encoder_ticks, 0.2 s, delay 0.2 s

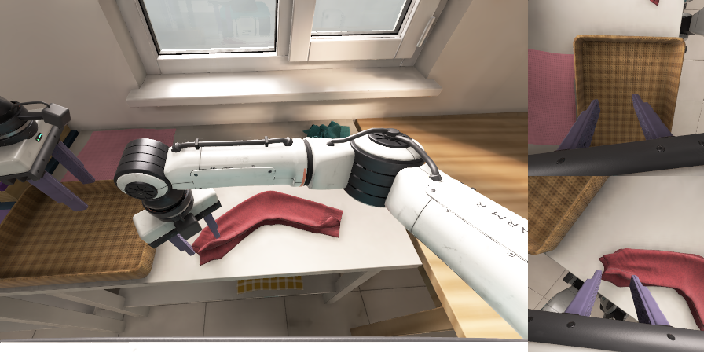R joints 73 -13 -89 83 71 -95 59, 336 137 822, 4 -5 -100, 59 -81 6, 52. L joints 117 73 -122 107 95 -81 -44, 414 392 899, 0 0 -100, -97 -24 0, 60. Torso joints 336. Base. Head 0 52. Camera 145 0 1298, 61 0 -79, 0 -100 0
2878,1901,1032,2990,2856,965,2721,52,3374,2877,659,3271,3130,1121,1544,60,336,0,0,2048,2048,2640

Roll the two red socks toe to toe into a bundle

2835,1901,992,2963,2818,1008,2708,52,3374,2877,659,3271,3130,1121,1544,60,337,0,0,2048,2047,2640
